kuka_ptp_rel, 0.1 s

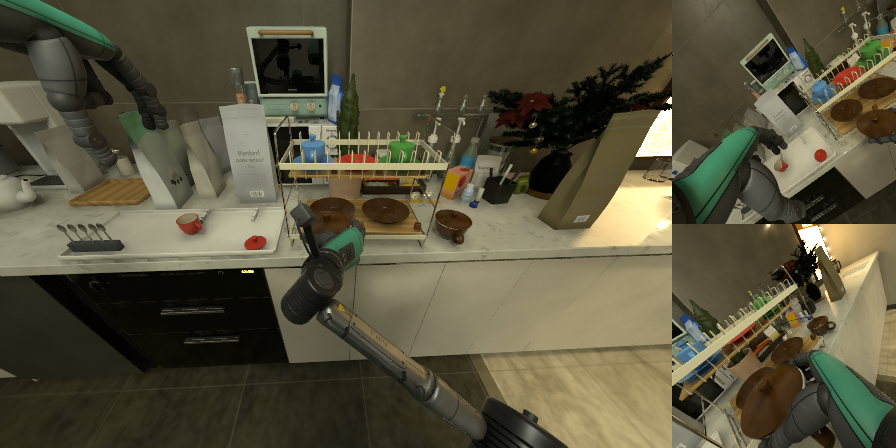R joints 34 6 -54 113 -42 -93 134, 536 13 164, 86 36 -36, 39 -92 1, 95, tips 14 -14 122, 20 98 125, 3 94 126, -13 89 122, -28 87 109. L joints 112 70 -57 122 83 -99 48, 420 248 398, 17 1 -98, -98 0 -17, 76, tips 15 -1 125, 24 -92 125, 7 -92 125, -10 -40 66, -21 -39 60. Torso joints 260. Base. Head 0 30. Camera 139 1 469, 81 0 -59, 0 -100 0

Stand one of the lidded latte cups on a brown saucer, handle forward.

R: PTP_REL {A1 0.73, A2 -0.29, A3 0.61, A4 -1.74, A5 0.57, A6 1.16, A7 0.30}
R: GRIP(80.1)
L: PTP_REL {A1 0.00, A2 0.07, A3 0.03, A4 0.09, A5 0.04, A6 0.00, A7 0.03}
L: GRIP(76.5)
